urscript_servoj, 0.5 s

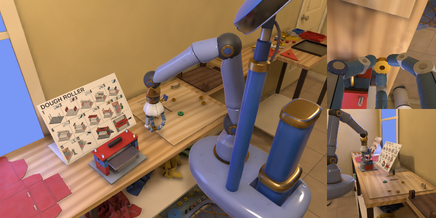R joints -25 8 11 119 -2 54 -125, 353 209 130, 0 -1 -100, -96 29 0, 20, tips 0 -17 146, 16 9 146, -16 9 146. Torso joints 516. Base. Camera -396 796 909, 62 -53 -58, -66 -75 -1
servoj([-0.4387, 0.1312, 0.1990, 2.0824, -0.0396, 0.9346, -2.1837])
rq_move(219)
set_thumb([0.000, -0.017, 0.146])
set_index([0.016, 0.009, 0.146])
set_middle([-0.016, 0.009, 0.146])
set_torso([0.516])
set_base([0.000, 0.000, 0.0000])

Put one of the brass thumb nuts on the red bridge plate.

servoj([-0.4428, 0.3026, 0.3810, 1.7765, -0.1278, 1.0863, -2.9996])
rq_move(246)
set_thumb([0.000, -0.011, 0.143])
set_index([0.007, 0.003, 0.141])
set_middle([-0.007, 0.005, 0.142])
set_torso([0.517])
